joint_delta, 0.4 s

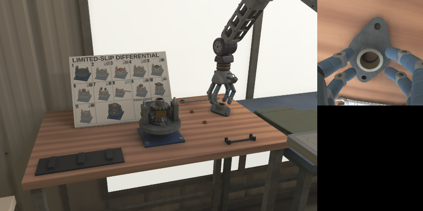R joints -15 53 88 0 38 -88, 831 159 46, 0 0 -100, -22 98 0, 47, tips 18 -32 147, 18 31 146, -18 32 146, -18 -32 146. Torso joints 515. Base. Camera -239 705 496, 90 -21 -37, -24 -97 -2

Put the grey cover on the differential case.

R500514498500487500499t500501500i500500500m500500500r500500500 B500500500
